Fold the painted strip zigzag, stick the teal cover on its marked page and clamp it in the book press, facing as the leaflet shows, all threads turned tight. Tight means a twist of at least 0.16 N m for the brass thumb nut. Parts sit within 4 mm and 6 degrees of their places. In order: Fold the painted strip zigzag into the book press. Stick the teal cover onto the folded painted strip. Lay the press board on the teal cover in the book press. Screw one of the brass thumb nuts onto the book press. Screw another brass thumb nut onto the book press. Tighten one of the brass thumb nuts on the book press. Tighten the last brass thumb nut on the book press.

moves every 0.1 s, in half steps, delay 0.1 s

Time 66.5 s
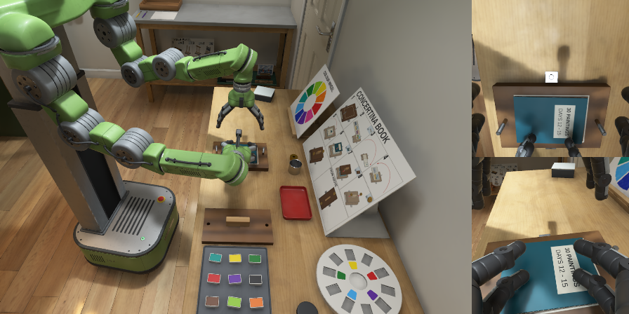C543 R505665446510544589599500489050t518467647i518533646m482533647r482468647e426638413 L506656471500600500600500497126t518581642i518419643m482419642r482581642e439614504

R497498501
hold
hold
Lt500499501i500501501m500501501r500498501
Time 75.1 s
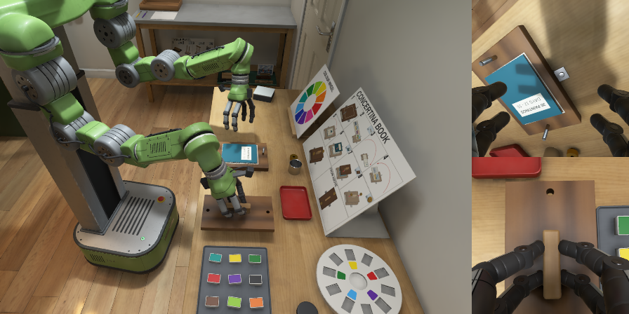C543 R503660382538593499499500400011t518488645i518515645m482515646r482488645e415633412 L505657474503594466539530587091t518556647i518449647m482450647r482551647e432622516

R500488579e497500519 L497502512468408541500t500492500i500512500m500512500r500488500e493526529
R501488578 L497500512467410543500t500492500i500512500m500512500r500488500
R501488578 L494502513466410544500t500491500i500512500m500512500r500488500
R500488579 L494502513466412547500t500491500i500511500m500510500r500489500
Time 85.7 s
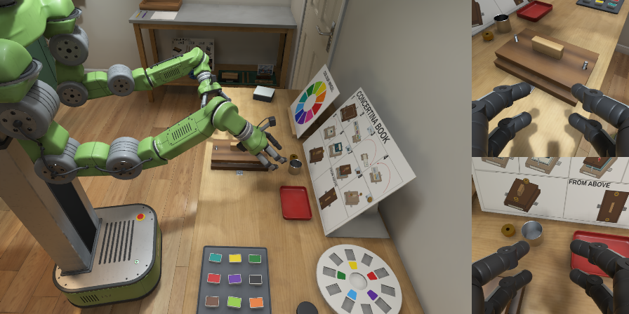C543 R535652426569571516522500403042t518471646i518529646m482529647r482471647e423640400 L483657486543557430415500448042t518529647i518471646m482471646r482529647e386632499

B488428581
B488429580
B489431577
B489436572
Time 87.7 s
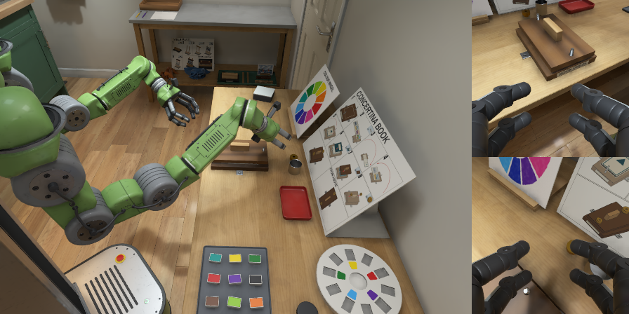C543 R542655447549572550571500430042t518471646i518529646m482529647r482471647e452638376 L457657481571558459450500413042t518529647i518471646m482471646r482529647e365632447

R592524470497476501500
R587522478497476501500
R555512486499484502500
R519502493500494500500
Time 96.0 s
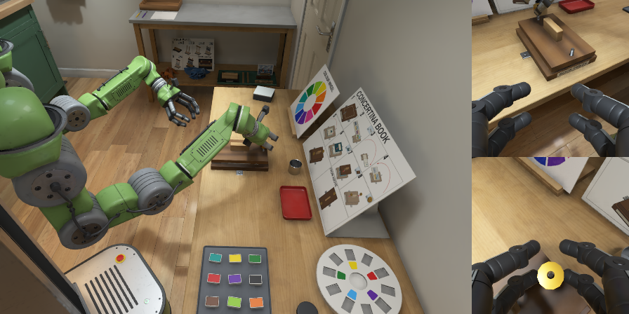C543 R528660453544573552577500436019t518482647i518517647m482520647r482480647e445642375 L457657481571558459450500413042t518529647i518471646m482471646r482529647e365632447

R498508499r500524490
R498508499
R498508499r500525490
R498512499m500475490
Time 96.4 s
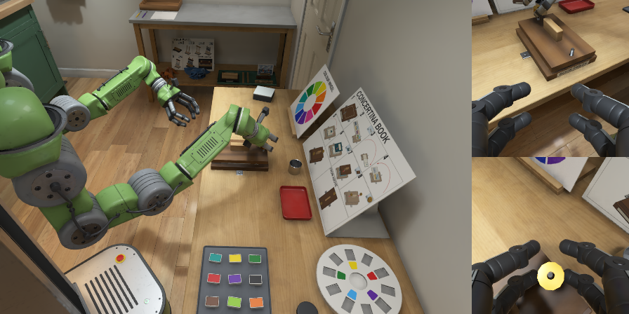C543 R529662453544573552577500436019t518482647i518517647m482520647r482481647e445643375 L457657481571558459450500413042t518529647i518471646m482471646r482529647e365632447

R498514499m500475489r500525490
hold
Rm500474489r500526489
hold
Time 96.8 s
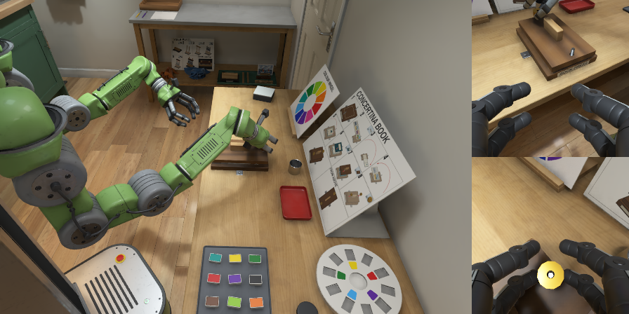C543 R529664454543573552577500436019t518482647i518517647m482519647r482480647e444643375 L457657482571558459450500413042t518529647i518471646m482471646r482529647e365632447

hold
R498498499
Rr500527489
Rm500473488r500527488
hold
Rr500528488
hold
Rm500472488
hold
Rm500472487r500529487
Rt500495500i500505500m500476489r500524489
Rt500491500i500510500m500482490r500519490
Ri500509500m500483490r500517490
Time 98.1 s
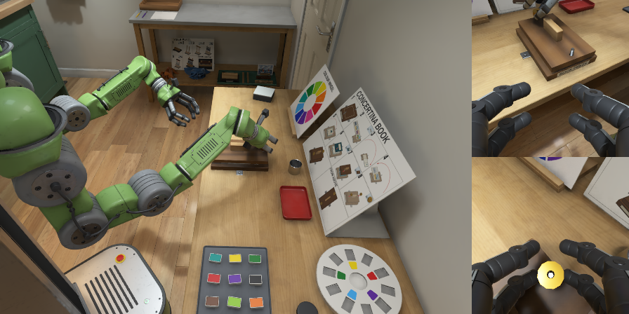C543 R529664454544573552577500436024t518479647i518520647m482520647r482480647e444643375 L457657482571558459450500413042t518529647i518471646m482471646r482529647e365632447

Rm500484491r500516491
Rm500485493r500515493
Rm500486494r500513494
Rm500488495r500512495
Rm500489495r500511495
Rm500490496r500510496
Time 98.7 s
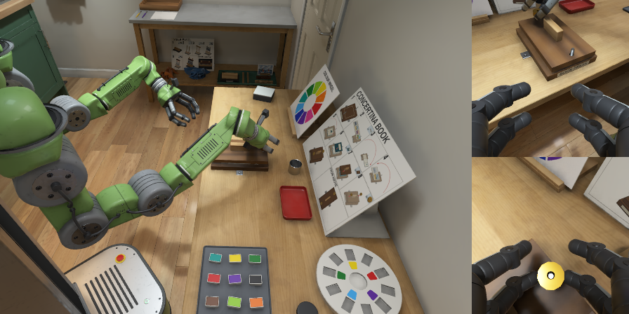C543 R529664454544573552577500436038t518473647i518527647m482521645r482479645e444644375 L457657482571558459450500413042t518529647i518471646m482471646r482529647e365632447

Rm500491497r500509497
Rm500492497r500507497
Rm500494498r500506498
Rm500495498r500505498
Rm500496499r500504499
Rm500497499r500503499
Rm500498500r500502500
Rm500499500r500501500
Rm500501500r500500501
Rm500501500r500499500
Rm500502501
Rm500504501r500498500
R498490499t500498500i500502500m500506501r500494501
R499470497
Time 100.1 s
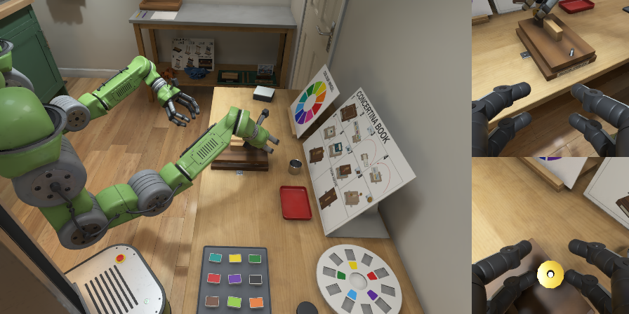C543 R528663453544573552577500436039t518473647i518527647m482525646r482476646e444643375 L457657481571558459450500413042t518529647i518471646m482471646r482529647e365632447

R506460477501504498500m500504501
R518468437501510498500
R529482402501514498500m500501500
R537492383501516498500r500499500
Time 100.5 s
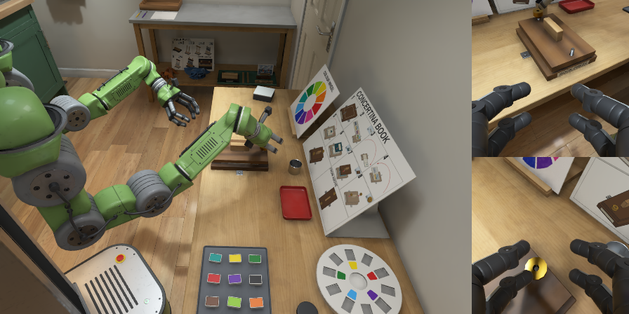C543 R532657442547572550573500432042t518471647i518529647m482529647r482472646e444642371 L457657482571558459450500413042t518529647i518471646m482471646r482529647e365632447

R542498376502518497500
R542502376501520496500
R542502376499520497500
R542502376499520497500
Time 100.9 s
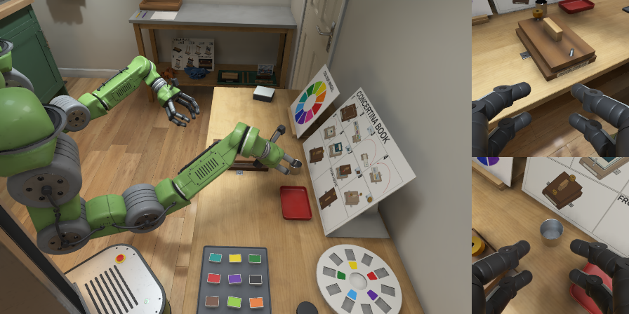C543 R541657417555571544563499423042t518471647i518529647m482529646r482471646e442645361 L457657481571558459450500413042t518529647i518471646m482471646r482529647e365632447

R543502375501520496500
R540502375501520496500
R540502375499520497500
R542500376501520498500
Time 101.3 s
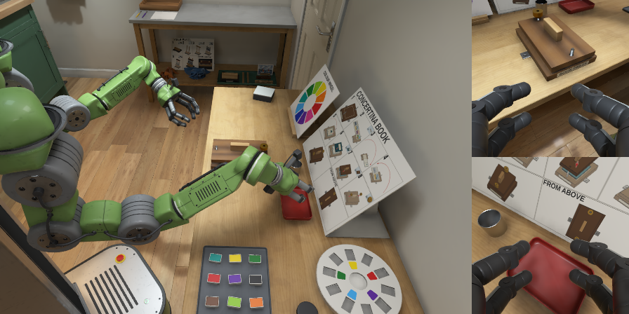C543 R551658390562569537552499415042t518471647i518529647m482529646r482471646e442646354 L457657481571558459450500413042t518529647i518471646m482471646r482529647e365632447

R542502376502520497500e517508471 Le502500501
R542502376501522496500
R540502378501522496500
R540500375501520496500
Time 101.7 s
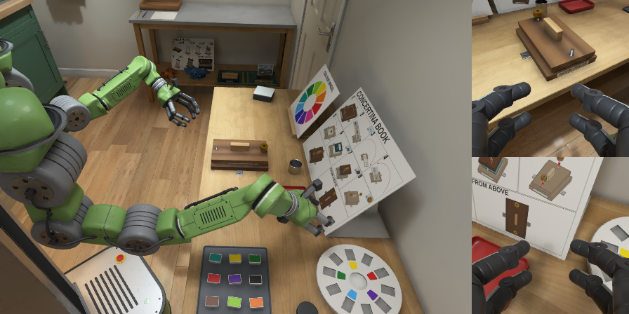C543 R560658365568567528539499408042t518471647i518529647m482529646r482471646e446646348 L457657481571558459450500413042t518529647i518471646m482471646r482529647e365632447

R540500375501520496500
R539500377499520497500
R540500378499520497500
R540500378501520496500
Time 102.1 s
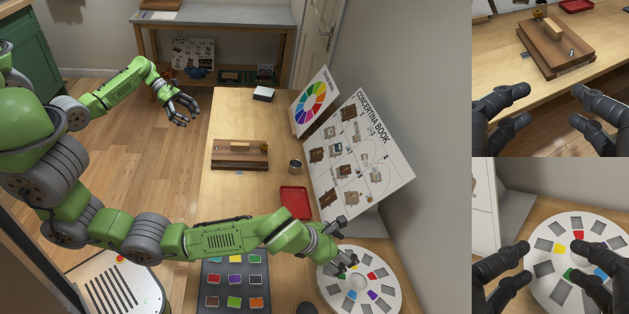C543 R569659338573566519526499404042t518471647i518529647m482529646r482471646e452644340 L457657481571558459450500413042t518529647i518471646m482471646r482529647e365632447

R540500378501520496500
R540500378501522496500
R542500376501522496500
R540500378501520496500
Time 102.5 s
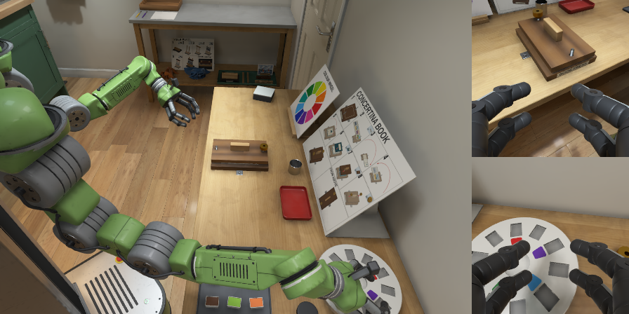C543 R578659312576564510512500401042t518471647i518529647m482529646r482471646e460640331 L457657481571558459450500413042t518529647i518471646m482471646r482529647e365632447

R540500378499520494500
R540500378499520494500
R532498401499518497500
R516496448
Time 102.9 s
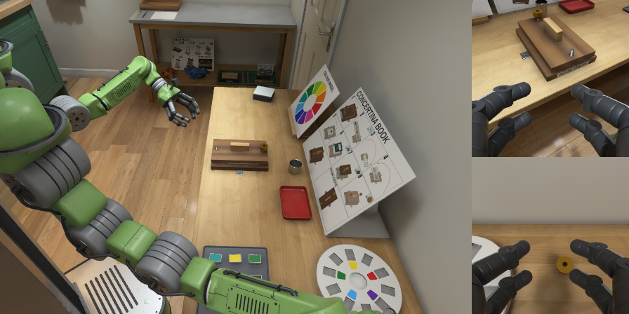C543 R587660288578562500499501400042t518471647i518529647m482529646r482471646e469632320 L457657481571558459450500413042t518529647i518471646m482471646r482529647e365632447

hold
hold
hold
hold
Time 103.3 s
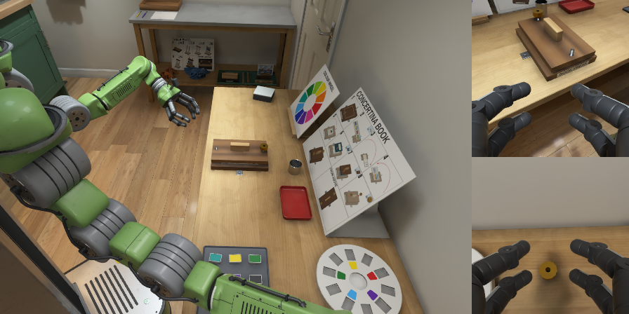C543 R588660286578562498498500400042t518471647i518529647m482529646r482471646e469632320 L457657481571558459450500413042t518529647i518471646m482471646r482529647e365632447

hold
R499498502
hold
hold
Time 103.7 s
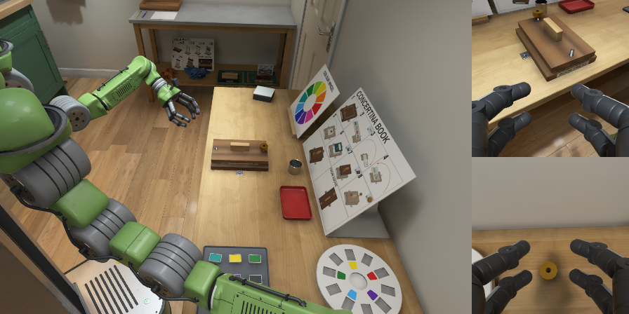C543 R588660286578562498498500400042t518471647i518529647m482529646r482471646e469632320 L457657481571558459450500413042t518529647i518471646m482471646r482529647e365632447

hold
R509516501t500501500i500499500m500499500r500501500
R521536502t500505499i500493499m500494499r500506499
R525546502t500503500i500498500m500498500r500502500
R522544503t500503499i500496499m500496499r500504499
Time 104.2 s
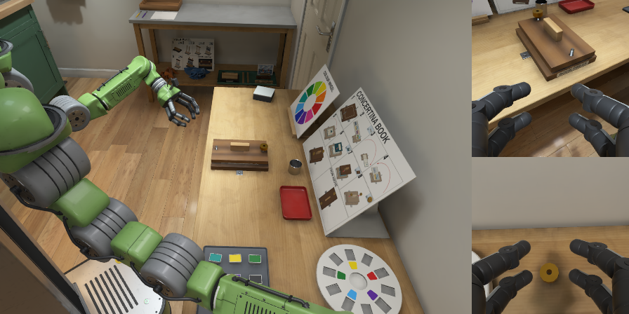C543 R591665286578562498498500400036t518474646i518526646m482526646r482474646e472631319 L457657481571558459450500413042t518529647i518471646m482471646r482529647e365632447

R515538503t500499500i500501500m500501500r500500501
R506532502
R500524500m500501501
R497522501
